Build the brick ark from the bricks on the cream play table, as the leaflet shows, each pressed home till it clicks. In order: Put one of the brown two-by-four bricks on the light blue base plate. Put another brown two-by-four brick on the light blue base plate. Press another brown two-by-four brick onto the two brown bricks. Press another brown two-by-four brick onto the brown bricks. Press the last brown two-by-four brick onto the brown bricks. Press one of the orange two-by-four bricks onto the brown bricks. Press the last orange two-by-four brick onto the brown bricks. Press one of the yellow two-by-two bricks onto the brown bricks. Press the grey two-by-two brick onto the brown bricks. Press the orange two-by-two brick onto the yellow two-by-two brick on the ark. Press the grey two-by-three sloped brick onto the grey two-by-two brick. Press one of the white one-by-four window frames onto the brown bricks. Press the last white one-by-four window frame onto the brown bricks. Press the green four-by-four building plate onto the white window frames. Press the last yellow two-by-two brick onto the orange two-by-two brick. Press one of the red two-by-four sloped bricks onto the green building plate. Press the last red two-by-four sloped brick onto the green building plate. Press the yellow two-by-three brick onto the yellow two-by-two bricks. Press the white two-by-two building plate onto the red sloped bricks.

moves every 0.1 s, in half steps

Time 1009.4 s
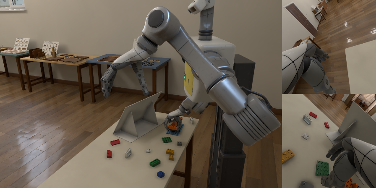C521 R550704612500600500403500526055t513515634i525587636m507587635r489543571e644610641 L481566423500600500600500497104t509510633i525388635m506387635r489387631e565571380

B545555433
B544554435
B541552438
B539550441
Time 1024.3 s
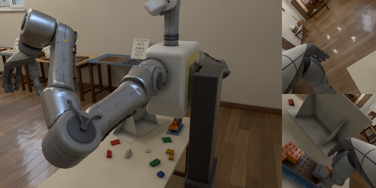C521 R568703676499600500407499538057t511503636i521601637m505552609r489543571e621599610 L404566431500600500592500460104t509510633i525388635m506387635r489387631e460571359

Ri495511497
Rm501500489
Ri499501499
Rm500501496
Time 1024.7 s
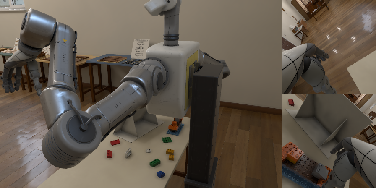C521 R568703676499600500407499538073t509490633i516611634m507547582r489543571e621599610 L404566431500600500592500460104t509510633i525388635m506387635r489387631e460571359

R496496489500502500500t501506501i500497501
R489490468500510500500t501508501i500494501
R479490442500520500500i500491501
R467494418500530500500t500502500i500496500
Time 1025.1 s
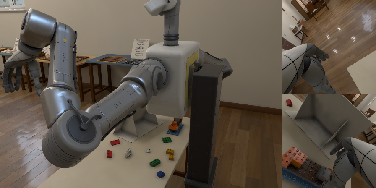C521 R565702670500600500411500545062t510498634i516604636m507547580r489543571e625596607 L404566431500600500592500460104t509510633i525388635m506387635r489387631e460571359

R456498405501534502500t500508501i500492501m500500499r500500499
R451502403501536502500t500501500i500499500m500499500r500500501
R447506404500536500500t500503500i500496500r500500501e505492496
R446506408500536500500t500497499i500503499m500500501e496502506
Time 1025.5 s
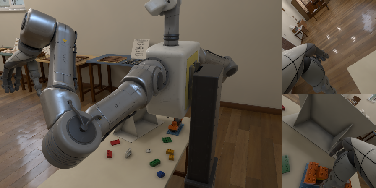C521 R555702650500600501426499567056t510501634i516600636m507547580r489543572e629592604 L405566431500600500592500460104t509510633i525388635m506387635r489387631e460571359

R444506413500536500500e492522501
R441508412500536500500i500503500e489544491
R438506415500536500500e481566481
R437506418500536500500e477582468
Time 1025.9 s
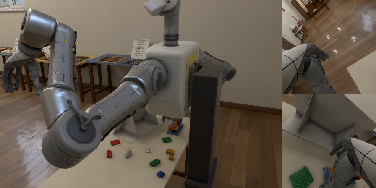C521 R542703631499600501446499584060t510499634i516603635m507547580r489543572e627601601 L404566431500600500592500460104t509510633i525388635m506387635r489387631e460571359

R433506419499536498500e468598456
R430506424499534498500e457608447
R429508425499534498500e446612438
R425508428500536500500e432614430
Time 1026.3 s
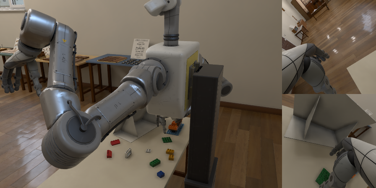C521 R528705614500600501470499595060t510499634i516603636m507547580r489543572e618623590 L404566431500600500592500460104t509510633i525388635m506387635r489387631e460571359

R422508431500536500500e418610426
R421508434499536498500e406604426
R420508436499536498500e395594425
R416508437500536500500e386584424
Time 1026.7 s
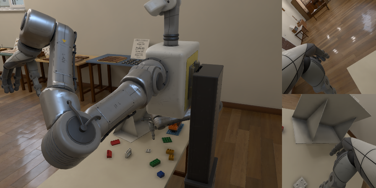C521 R511706600500600500497500600060t510499634i516603636m507547580r489543572e599645574 L404566431500600500592500460104t509510633i525388635m506387635r489387631e460571359

R413508441500536500500e379570427
R412510445499536498500e374558430
R411510447499536498500e371546435
R410512450500536500500e372532439
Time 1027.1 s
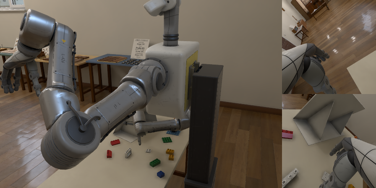C521 R492708587500600500524499597060t510499634i516603636m507547580r489543572e573658559 L404566431500600500592500460104t509510633i525388635m506387635r489387631e460571359

R413516453498534501500e379520446
R423520460498528501500
R442524473500520500500
R465526484500512500500e449500492
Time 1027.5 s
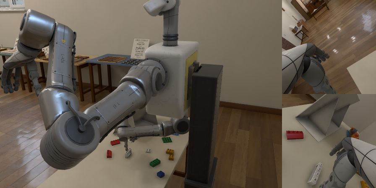C521 R475712578500600500544500590060t510499634i516603636m507547580r489543572e551660549 L404566431500600500592500460104t509510633i525388635m506387635r489387631e460571359

R485522492499506503500e475500508
hold
R503502501500500500500
R503498501500500500500
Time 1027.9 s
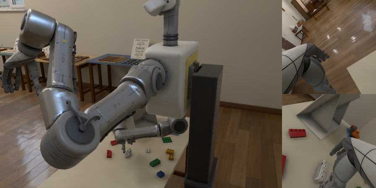C521 R473715577500600500547500588060t510499634i516603636m507547580r489543572e548660550 L404566431500600500592500460104t509510633i525388635m506387635r489387631e460571359

hold
hold
hold
R503500503
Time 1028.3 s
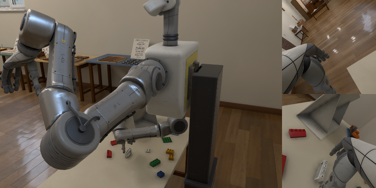C521 R473715577500600500547500588060t510499634i516603636m507547580r489543572e548660550 L404566431500600500592500460104t509510633i525388635m506387635r489387631e460571359

hold
hold
hold
R505504503t501505500i500497500
R508510504t501508500i500494500
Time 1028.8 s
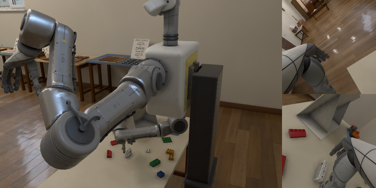C521 R473716578500600500547500588058t510500634i516602636m507547580r489543572e548660550 L404566431500600500592500460104t509510633i525388635m506387635r489387631e460571359

R507526502t502510500i500491500
R504536501t502510501i500490500
R502530499t502510501i500489500
R503516501t501504500i500496500
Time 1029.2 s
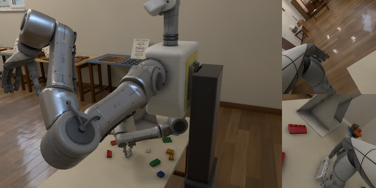C521 R474722578500600500547500588040t512513634i516590636m507547580r489543572e548660550 L404566431500600500592500460104t509510633i525388635m506387635r489387631e460571359

Rt500499500i500499500
Rt500512499i501486499m500500498r500500498
Rt502526496i503473496m500500496r500500497
Rt503536492i504465492r500500497
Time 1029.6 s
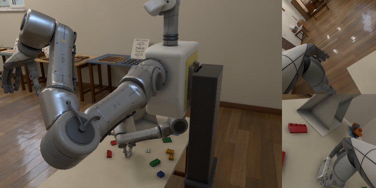C521 R474723578500600500547500588038t512513634i517588636m507547578r489543570e548660550 L404566431500600500592500460104t509510633i525388635m506387635r489387631e460571359

Rt502535492m500500497r500500497
Rt503536492i503464491m500500497r500500497
Rt503536492m500500497r500500497
R503496501t503536492m500500497r500500497
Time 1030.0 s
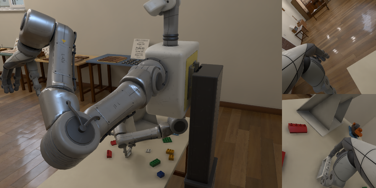C521 R474723578500600500547500588037t513514634i518587636m507547574r489543566e548660550 L404566431500600500592500460104t509510633i525388635m506387635r489387631e460571359

R508476506t503535491m500500497r500501497
R517454513t503535492i502465492m500500497r500501497
R539446534t503534492i502466492m500500497r500501497e539500521
R560446554500498500500t503533493i502467492m500501497r500501498
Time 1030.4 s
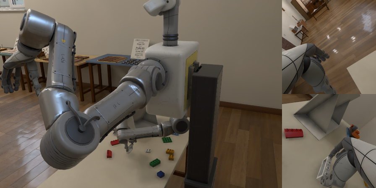C521 R478715581500600500547500588037t513515634i517588636m507547570r489545562e553660552 L404566431500600500592500460104t509510633i525388635m506387635r489387631e460571359

R575456568t503531493i503468493
R580470570t503530494i503469494r500502499
R583478572t503529494i503470494e573488537
R583480573t502529494i502471494e575484541
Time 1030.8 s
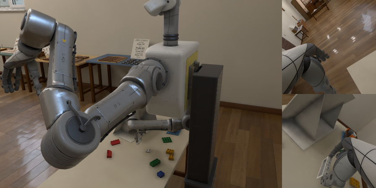C521 R494708595500600500546501589037t513514634i517588636m507548568r489547560e569659559 L404566431500600500592500460104t509510633i525388635m506387635r489387631e460571359

R583482573t502529494e575478536
R583484572t502529494e574474532
R583484572t503529494e571472531
R583484573t502529494e571470531
